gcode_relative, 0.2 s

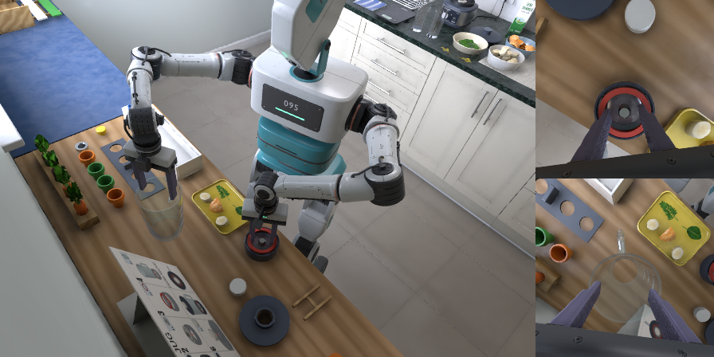R 518 -217 1057, 0 0 -100, -21 98 0, 86. L 401 77 898, 0 0 -100, 40 -92 0, 49. Base. Camera 1007 376 1939, -60 -30 -75, -51 86 7

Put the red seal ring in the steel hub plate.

T1 G91 G1 X0.0 Y-0.2 Z-20.4
T2 G91 G1 X0.7 Y0.4 Z-10.1 A0.0 B0.0 C0.0 S53.9
